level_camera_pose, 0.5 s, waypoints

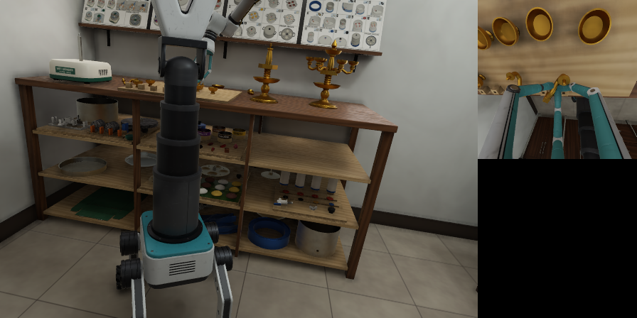R -198 141 1468, -26 94 -24, 68 0 -73, 5, tips 0 -15 199, 4 3 198, -5 4 198. Base. Camera 1016, 3 33 94, 100 -10 0
R451535617474594476568500427005t500500500i500500500m500500500 B500500500

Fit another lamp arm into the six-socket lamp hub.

R450504617473593475568500427013t500520493i486482491m512483492
